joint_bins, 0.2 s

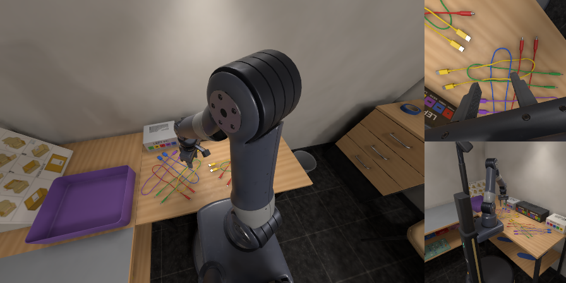R joints -28 23 110 1 47 -34, 361 161 179, -1 0 -100, -88 48 1, 49. Torso joints 552. Base. Head -12 53. Camera 13 139 770, 59 -12 -80, -20 -98 0

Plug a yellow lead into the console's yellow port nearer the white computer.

148 142 133 125 109 68 113 128 128 128 128 128 128
